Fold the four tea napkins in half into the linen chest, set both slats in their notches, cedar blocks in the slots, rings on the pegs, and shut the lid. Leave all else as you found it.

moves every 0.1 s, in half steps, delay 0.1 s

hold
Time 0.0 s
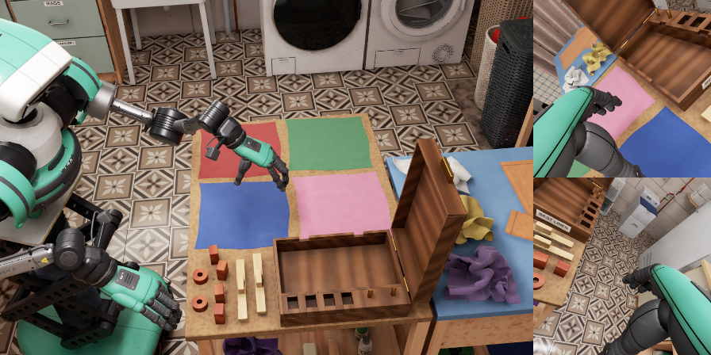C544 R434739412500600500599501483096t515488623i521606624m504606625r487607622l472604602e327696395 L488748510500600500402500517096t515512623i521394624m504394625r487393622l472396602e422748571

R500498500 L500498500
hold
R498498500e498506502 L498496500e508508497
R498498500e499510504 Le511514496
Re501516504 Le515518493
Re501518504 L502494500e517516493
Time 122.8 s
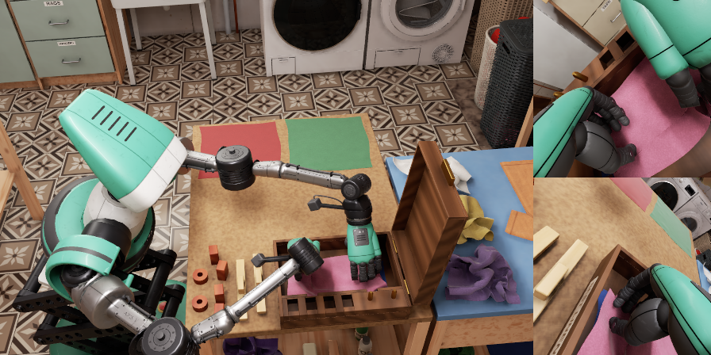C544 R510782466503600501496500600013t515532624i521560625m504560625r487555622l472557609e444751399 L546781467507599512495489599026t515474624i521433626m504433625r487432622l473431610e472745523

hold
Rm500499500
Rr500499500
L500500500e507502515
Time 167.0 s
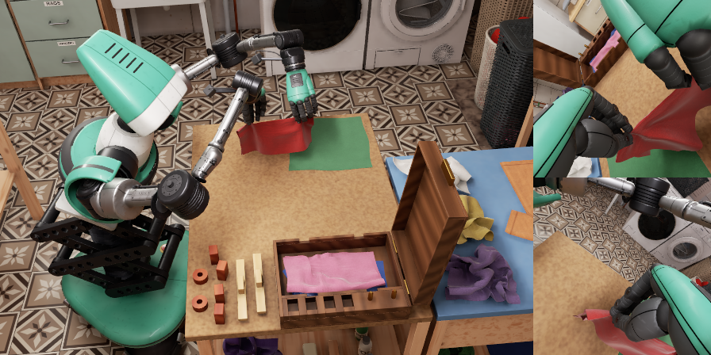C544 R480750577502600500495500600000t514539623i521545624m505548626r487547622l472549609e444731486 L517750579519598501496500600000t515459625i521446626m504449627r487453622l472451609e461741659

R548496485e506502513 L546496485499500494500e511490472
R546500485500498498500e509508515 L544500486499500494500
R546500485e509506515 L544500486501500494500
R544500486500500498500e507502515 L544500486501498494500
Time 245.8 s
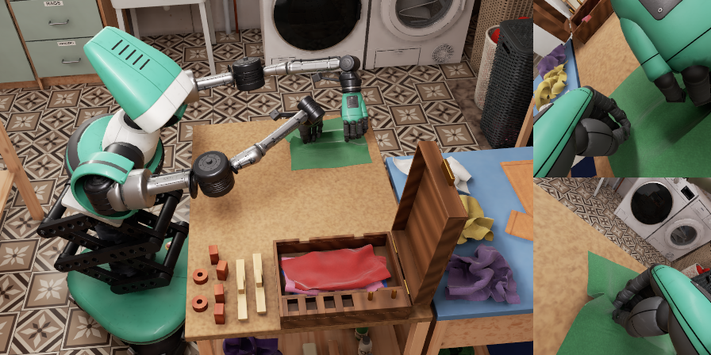C544 R520784594502600500499500600000t515544623i521556625m504547624r488547622l472549610e458748520 L554781594505600499499501600000t517449621i521438625m504453624r487449622l473447609e477751639

R500492500 L500482500t498524503i500490501m500484502r499483501l498483501
R498488500 L498478500t498528503i500486501m500474502r500480500l499480500
R498486500 L498478500t499526501m500482500r500480499
R500486500 L500482500i500494500m500487500r501489499l501490499
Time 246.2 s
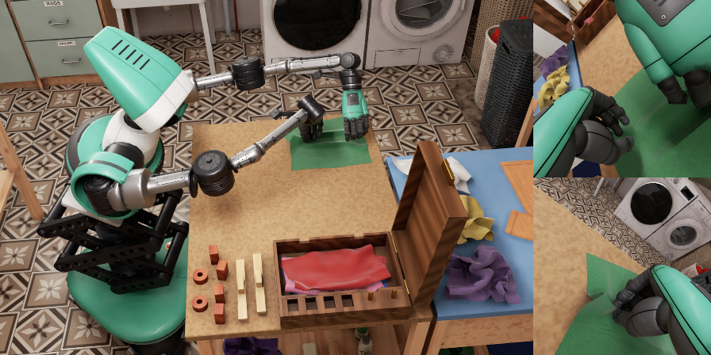C544 R520783594502600500499500600000t515544623i521556625m504547624r488547622l472549610e458747520 L554778594506600499499501600020t515468625i521429626m504437626r487434623l471432610e477750638

R500486500 L500484498m500493500l501493499
R498486500 L500488498m500496500
R500484500 L498490500r500499500
R500484500 L498492500
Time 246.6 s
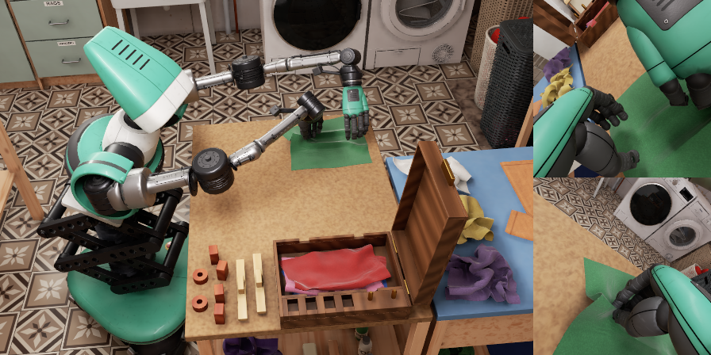C544 R520780594502600500499500600000t515544623i522556625m503547624r488547622l472549610e457746521 L554775594506600499499501600044t515483624i521423626m504424626r488423622l472421609e477748636

R500484500 L498494502
R498486500 L500496500
R498490500
R498494500
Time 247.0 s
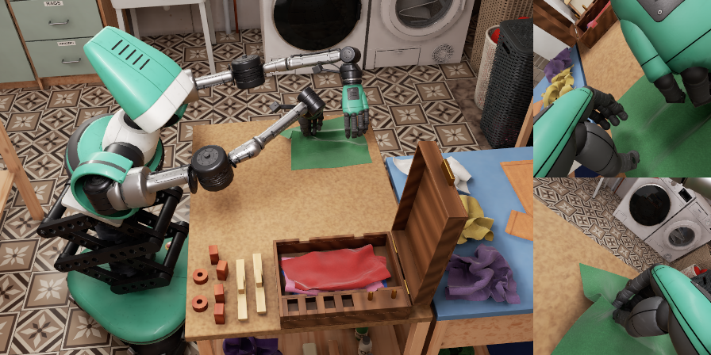C544 R520777594502600500499500600000t515544623i522556625m503547624r488547622l472549610e457745522 L554774595506600499499501600045t515483624i521423626m504423625r488423622l472420609e477747636

hold
R500498500
hold
hold
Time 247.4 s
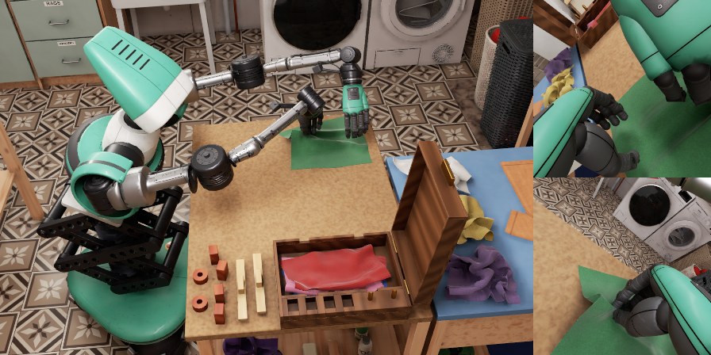C544 R520776594502600500499500600000t515544623i522556625m503547624r488547622l472549610e457744522 L554774594506600499499501600045t515483624i521423626m504423625r488422622l472420609e477747635

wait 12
L498502500t500504500i500496500m500496500r500496500l500497500
L496508501t500505500i500495500m500495500r500495500l500495500
L496512501
L496516501
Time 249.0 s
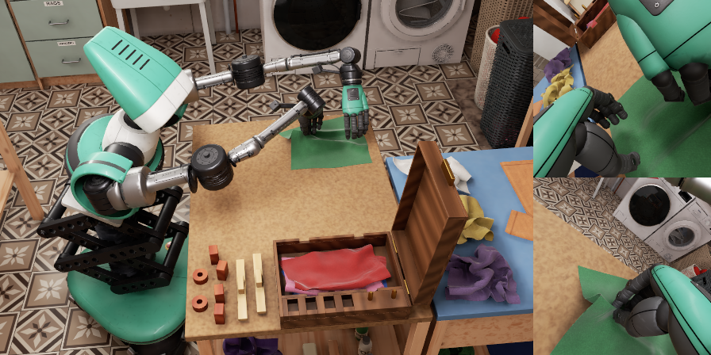C544 R520776594502600500499500600000t515545623i522556625m503547624r488547622l472549610e457744522 L554775594506600499499501600052t515487624i521419626m504419626r488419622l472417609e477749637

L496516499
L494516499e499506518
L494518499
L496518499
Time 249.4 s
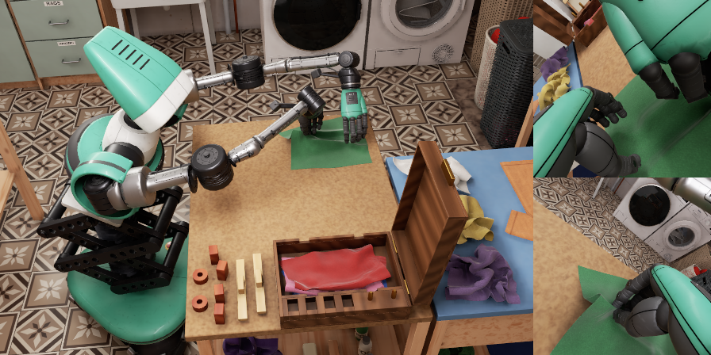C544 R520776594502600500499500600000t515545623i522556625m503547624r488547622l472549610e457744522 L553779594505600499499501600054t515488624i521418626m504419625r488418622l472416609e476750641

L498518500
L500516500
L500512500
L498510500
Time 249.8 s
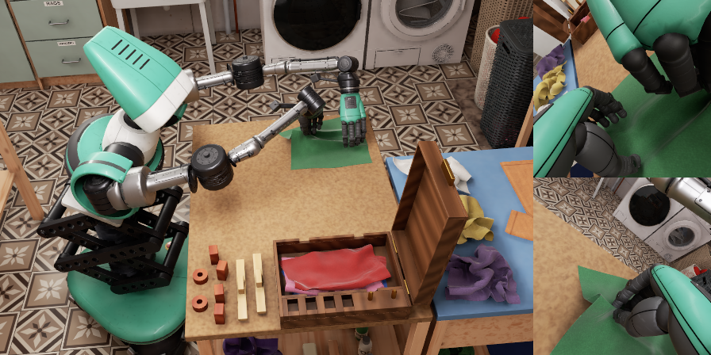C544 R520776594502600500499500600000t515545623i522556625m503547624r488547622l472549610e457744522 L553783594505600499499501600054t515488624i521418626m504419625r488418622l472416609e476753642

L498506500
hold
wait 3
L500500500
L500502500
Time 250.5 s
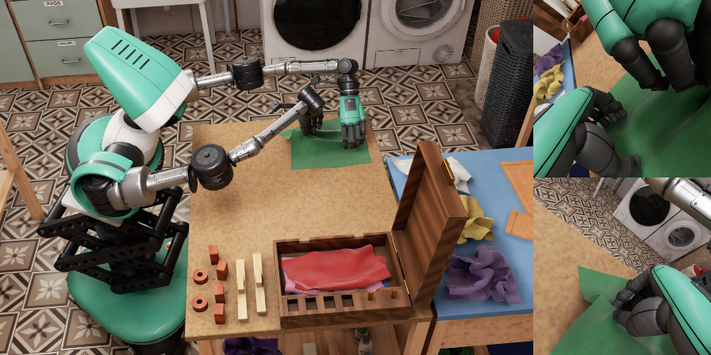C544 R520776594502600500499500600000t515545623i522556625m503547624r488547622l472549610e457744522 L553784594505600499499501600054t515488624i521418626m504419625r488418622l472416609e476753643

hold
L498502500
hold
L500502500i500500499
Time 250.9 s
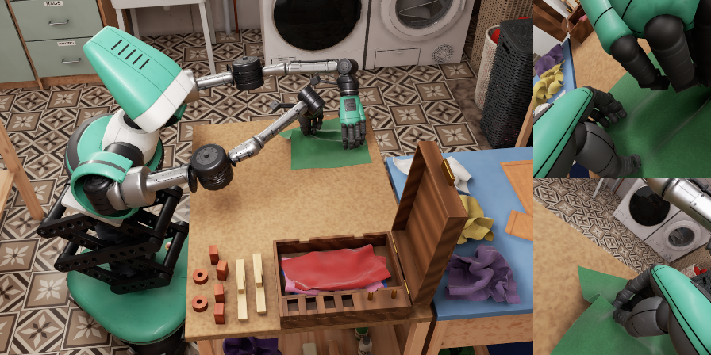C544 R520776594502600500499500600000t515545623i522556625m503547624r488547622l472549610e457744522 L552784594506600499499501600054t515488624i521418626m504419625r488418622l472416609e476753643

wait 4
Li500500501
hold
hold
hold
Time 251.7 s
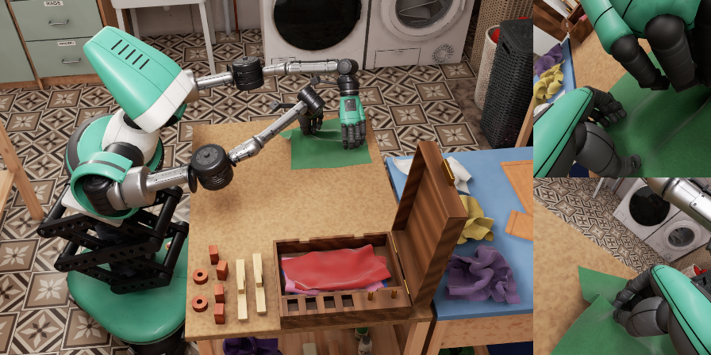C544 R520776594502600500499500600000t515545623i522556625m503547624r488547622l472549610e457744522 L553784594505600499499501600054t515488624i521419626m504419625r488418622l472416609e476753643

hold
Li500499500
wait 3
Lt500495500i500505500m500505500r500505500l500506500
hold
Lt500495500m500505500r500505500l500506500
Lt500496500i500505500m500505500r500505500l500506500
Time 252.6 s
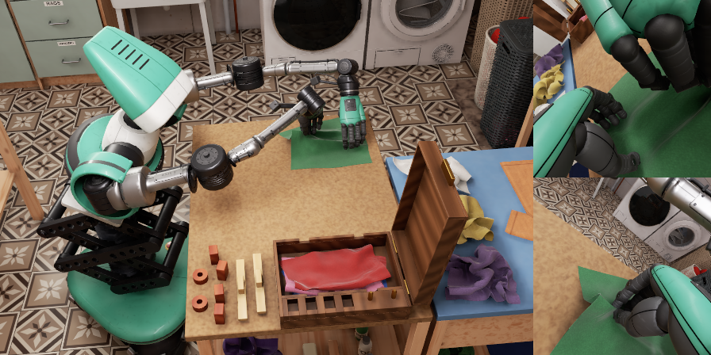C544 R520776594502600500499500600000t515545623i522556625m503547624r488547622l472549610e457744522 L553784594505600498499502600048t515485624i521420626m504423625r488422622l472421609e476753643

Lt500496500i500505500m500505500r500505500l500506500
Lt500496500i500505500m500505500r500505500l500506500
Lt500496500i500506500m500505500r500505500l500506500
Lt500496500m500505500r500505500l500505500
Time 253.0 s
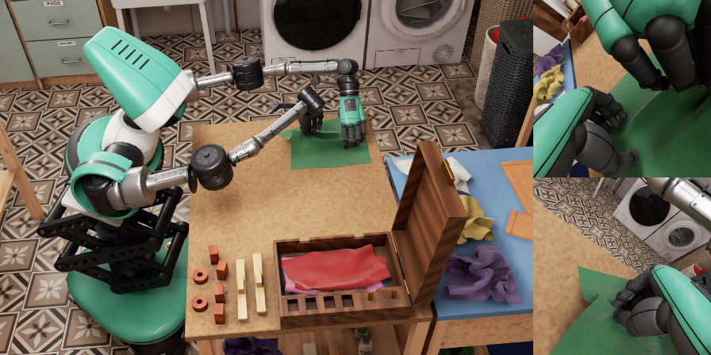C544 R520776594502600500499500600000t515545623i522556625m503547624r488547622l472549610e457744522 L553784594505600498499502600039t515480624i521422626m504430625r488429622l472430609e476753643

Lt500496500i500506499m500505500r500505500l500505500
Lt500496500i500507499m500505500r500505500l500505500
Lt500496500m500505500r500505500l500505500
Lt500495500i500505500m500505500r500505500l500505500
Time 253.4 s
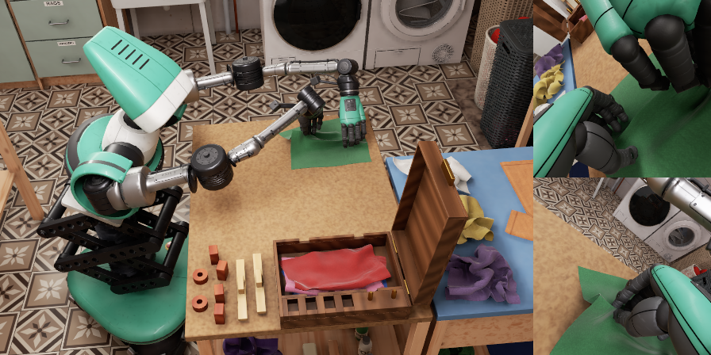C544 R520776594502600500499500600000t515545623i522556625m503547624r488547622l472549610e457744522 L553784594505600499499501600029t515476624i521428625m504436626r488435622l472436609e476753643

Lt500495500i500504500m500505500r500505500l500505500
Lt500494500i500504500m500505500r500505500l500505500
Lt500493500i500505500m500506500r500505500l500505500
Lt500492499i500505500m500506499r500505500l500505500
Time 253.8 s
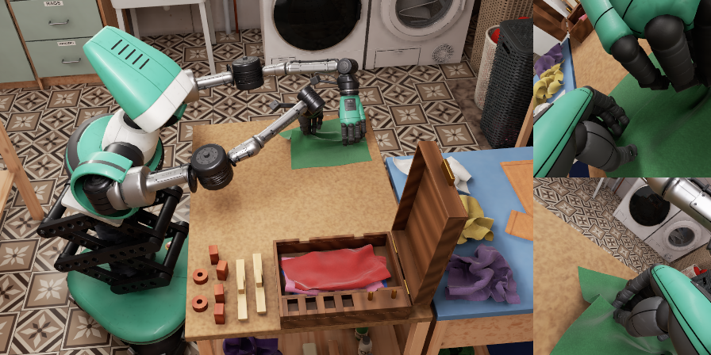C544 R520776594502600500499500600000t515545623i522556625m503547624r488547622l472549610e457744522 L552784595505600499499501600020t515474625i521433625m504443626r488442622l472442609e476753643

Lt500491499i500505500m500506499r500505500l501505500
Lt500491499i500505500m500505500r500506500l501505500
Li500505500m500504500r500506500l500505500
Lt500494500i500505500m500505500r500506500l500504500
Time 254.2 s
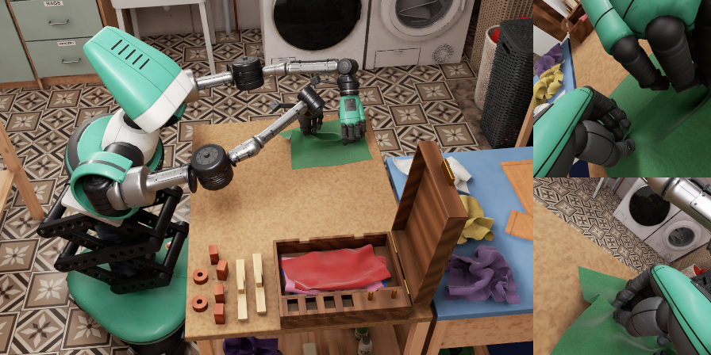C544 R520776594502600500499500600000t515545623i522556625m503547624r488547622l472549610e457744522 L553784594505600499499501600006t515465624i521439626m504449625r488449622l472449609e476753643

Lt500495500i500506500
Lt500494500i500507500
Lt500492499i500508499m500503499
Lt500491499i500509499
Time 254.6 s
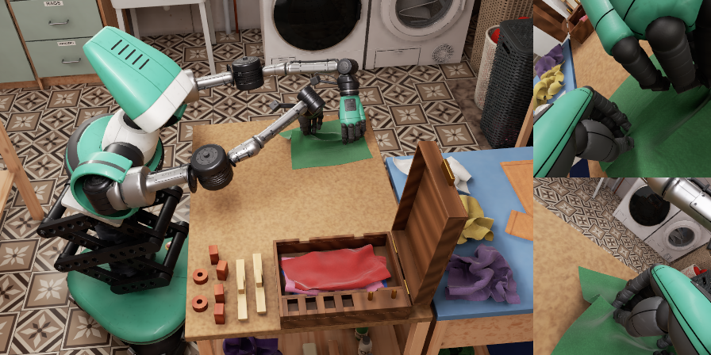C544 R520776594502600500499500600000t515545623i522556625m503547624r488547622l472549610e457744522 L553784594506600499499501600001t515463625i521443626m504450626r488452622l473451609e476753643

Lt500496499i500507499m500502499
Li500508498
Lt501489497i499505498m500504498
Lt501483495i499506497m500504498
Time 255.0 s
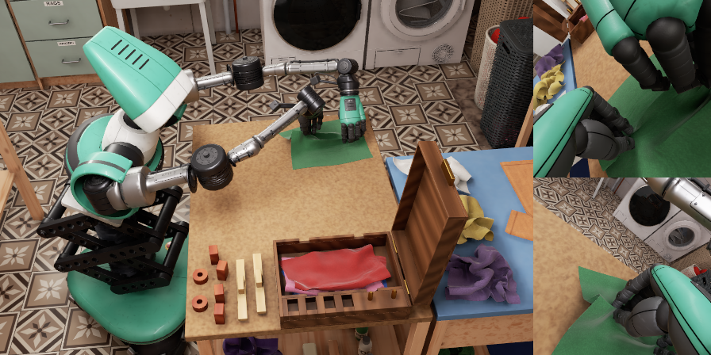C544 R520776594502600500499500600000t515545623i522556625m503547624r488547622l472549610e457744522 L553784594506600499499501600000t515465626i522449626m504452626r488453622l473451609e476753643

hold
hold
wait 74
L501504504t501483494i499506497m501504498
L501502504t502477492i499509496m501505498
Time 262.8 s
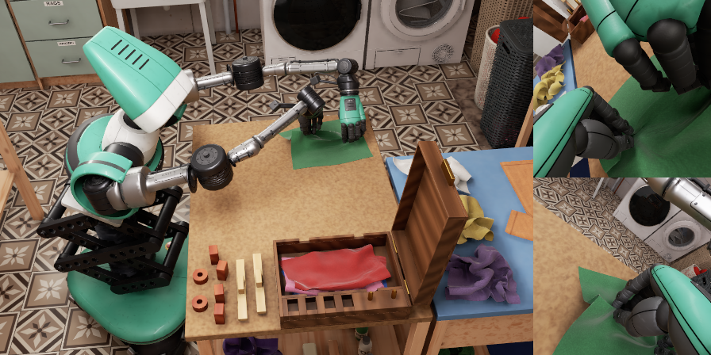C544 R520776594502600500499500600000t514545623i522556625m503547624r488547622l472549610e457744522 L552784594506600498499502600000t515463626i521449626m503452625r488453622l473451609e476753643

L501498504t502477491i499510496m501506497
L500496502
L500494500t502477492
L498490500
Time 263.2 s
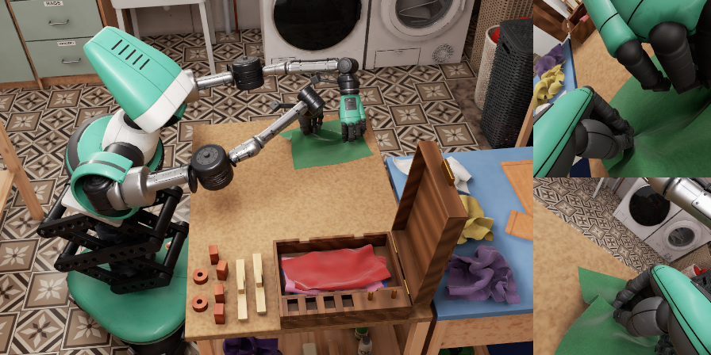C544 R520776594502600500499500600000t514545623i522556625m503547624r488547622l472549610e457744522 L553783594505600499499501600000t515461625i522450625m504452626r488453622l473451609e476753642

L498488500
L500486500t502477492i498510496
L500484500
L498480498
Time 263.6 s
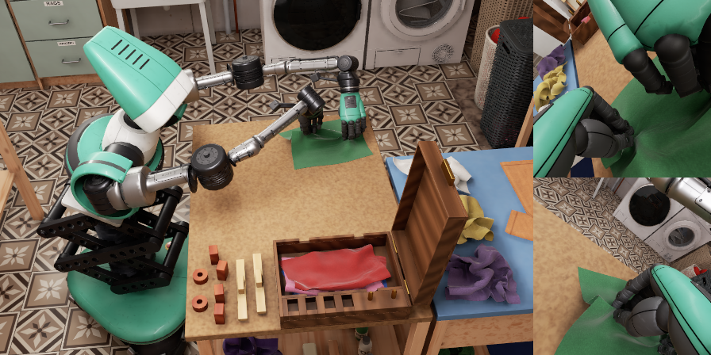C544 R520776594502600500499500600000t514545623i522556625m503547624r488547622l472549610e457744522 L553781594505600499499501600000t515461626i521450625m504452626r488453622l473451609e476751641

R498496500 L498474498
R498490500 L498466500
R496474499 L498460500
R496462499 L496456501
